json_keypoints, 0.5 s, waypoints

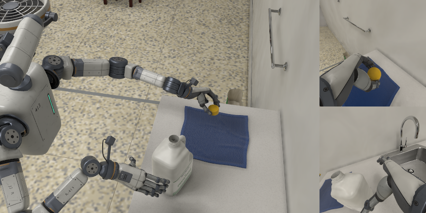R 514 -93 241, 42 67 -61, 87 -49 6, 96, tips 15 -36 106, 21 130 107, 4 130 108, -13 131 105, -31 125 83. L 704 283 215, 64 -30 -71, -42 -91 1, 41, tips 15 -19 124, 23 -74 125, 6 -75 125, -10 -43 56, -22 -41 51. Camera 680 -749 1234, -14 69 -71, 98 20 0
{"right": {"points": [464.2, -174.4, 313.9, 463.8, -65.3, 237.3, 564.9, -121.5, 244.5], "thumb": [15.0, -36.1, 106.5], "index": [21.1, 130.0, 106.6], "middle": [4.3, 130.4, 107.8], "ring": [-12.6, 130.6, 104.7], "little": [-30.7, 125.0, 83.3]}, "left": {"points": [627.3, 319.6, 299.9, 691.2, 255.6, 215.3, 716.6, 310.8, 214.6], "thumb": [15.3, -18.8, 124.4], "index": [23.5, -74.1, 125.2], "middle": [5.9, -75.0, 125.3], "ring": [-10.1, -43.3, 55.8], "little": [-21.8, -41.4, 51.1]}}

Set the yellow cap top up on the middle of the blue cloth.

{"right": {"points": [436.6, -240.7, 325.3, 450.6, -132.4, 248.9, 543.5, -201.5, 255.9], "thumb": [15.3, -35.5, 106.2], "index": [21.2, 130.0, 106.7], "middle": [4.4, 130.4, 107.9], "ring": [-12.5, 131.2, 105.0], "little": [-30.6, 125.5, 83.5]}, "left": {"points": [647.2, 350.9, 243.1, 716.5, 297.6, 157.8, 733.7, 339.6, 157.6], "thumb": [16.0, -38.1, 120.4], "index": [22.6, -64.4, 123.3], "middle": [5.6, -64.4, 122.4], "ring": [-10.2, -43.5, 55.5], "little": [-21.2, -40.6, 51.4]}}
